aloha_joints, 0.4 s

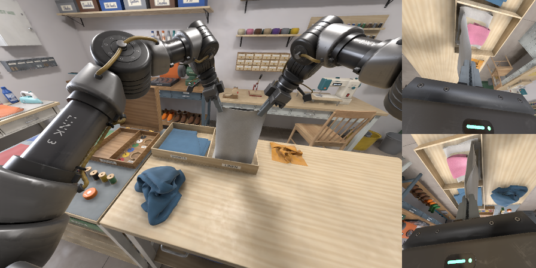R joints 121 6 -117 46 -69 49 47, 693 -106 1204, 16 38 -91, -98 -1 -18, 3. L joints 121 2 -118 44 -66 49 52, 693 65 1203, 17 -37 -91, 98 0 18, 3. Torso joints 736. Base. Camera 137 20 1450, 80 19 -57, 23 -97 0
[2.108, 0.034, -2.053, 0.772, -1.156, 0.853, 0.905, 0.02, 2.108, 0.113, -2.041, 0.798, -1.202, 0.848, 0.815, 0.03, 0.736, 0.000, 0.000, 0.000]

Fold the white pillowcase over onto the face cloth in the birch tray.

[2.077, 0.035, -2.043, 0.764, -1.124, 0.796, 0.904, 0.00, 2.075, 0.120, -2.023, 0.795, -1.164, 0.785, 0.817, 0.00, 0.736, 0.000, 0.000, 0.000]
